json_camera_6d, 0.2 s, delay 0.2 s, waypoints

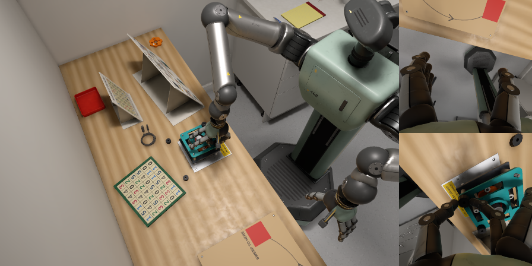R 68 36 1260, -1 52 86, -100 7 -6, 20, tips 0 -22 145, 23 103 128, 0 15 147, -23 103 128. L 403 257 930, 4 51 86, -61 -67 43, 126, tips 0 76 145, 23 -74 147, 0 -74 147, -23 -74 147. Base. Camera 1222, -4 -51 -86
{"right": {"position": [0.068, 0.036, 1.260], "rotation": [0.091, 0.852, -0.515, -0.996, 0.072, -0.057], "gripper": 0.020, "thumb": [0.000, -0.022, 0.145], "index": [0.023, 0.103, 0.128], "middle": [0.000, 0.015, 0.147], "ring": [-0.023, 0.103, 0.128]}, "left": {"position": [0.403, 0.257, 0.930], "rotation": [-0.795, 0.535, -0.286, -0.605, -0.673, 0.425], "gripper": 0.126, "thumb": [0.000, 0.076, 0.145], "index": [0.023, -0.074, 0.147], "middle": [0.000, -0.074, 0.147], "ring": [-0.023, -0.074, 0.147]}, "base": [0.000, 0.000, 0.000]}

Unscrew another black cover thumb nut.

{"right": {"position": [0.068, 0.035, 1.258], "rotation": [-0.326, 0.818, -0.475, -0.945, -0.286, 0.156], "gripper": 0.021, "thumb": [0.000, -0.023, 0.145], "index": [0.023, 0.103, 0.128], "middle": [0.000, 0.015, 0.146], "ring": [-0.023, 0.103, 0.128]}, "left": {"position": [0.402, 0.257, 0.930], "rotation": [-0.795, 0.536, -0.285, -0.606, -0.670, 0.429], "gripper": 0.126, "thumb": [0.000, 0.076, 0.145], "index": [0.023, -0.074, 0.147], "middle": [0.000, -0.074, 0.147], "ring": [-0.023, -0.074, 0.147]}, "base": [0.000, 0.000, 0.000]}
